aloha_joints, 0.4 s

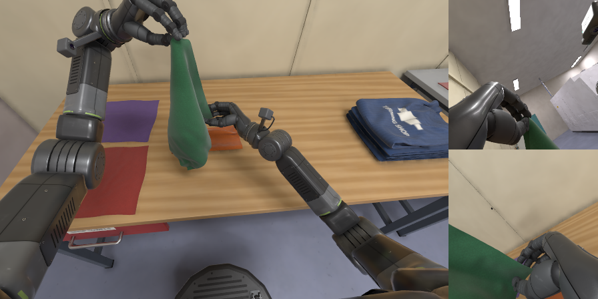R joints 27 22 -31 103 50 -25 65, 537 -1 1005, 17 98 -14, 98 -16 11, 22, tips 15 30 124, 21 66 125, 4 67 125, -13 66 122, -28 68 109. L joints 70 8 -15 56 132 -98 -54, 480 43 1245, -43 -82 -38, 17 34 -92, 0, tips 15 -46 121, 22 -57 125, 4 -55 124, -13 -51 122, -28 -53 110. Torso joints 303. Base. Head -6 49. Camera 87 -8 1389, 63 -7 -77, -10 -99 0
[1.224, 0.143, -0.256, 0.980, 2.308, -1.704, -0.940, 0.00, 0.015, -0.046, 0.121, 0.022, -0.057, 0.125, 0.004, -0.055, 0.124, -0.013, -0.051, 0.122, -0.028, -0.053, 0.110, 0.464, 0.392, -0.544, 1.805, 0.868, -0.434, 1.134, 0.23, 0.015, 0.030, 0.124, 0.021, 0.066, 0.125, 0.004, 0.067, 0.125, -0.013, 0.066, 0.122, -0.028, 0.068, 0.109, 0.303, 0.000, 0.000, 0.000, -0.100, 0.849]

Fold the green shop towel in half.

[1.224, 0.143, -0.256, 0.980, 2.308, -1.704, -0.940, 0.00, 0.017, -0.058, 0.116, 0.020, -0.044, 0.120, 0.005, -0.052, 0.123, -0.013, -0.051, 0.122, -0.027, -0.054, 0.110, 0.460, 0.396, -0.543, 1.810, 0.869, -0.433, 1.135, 0.17, 0.015, 0.035, 0.123, 0.021, 0.063, 0.124, 0.004, 0.064, 0.125, -0.013, 0.061, 0.122, -0.028, 0.063, 0.109, 0.303, 0.000, 0.000, 0.000, -0.100, 0.848]
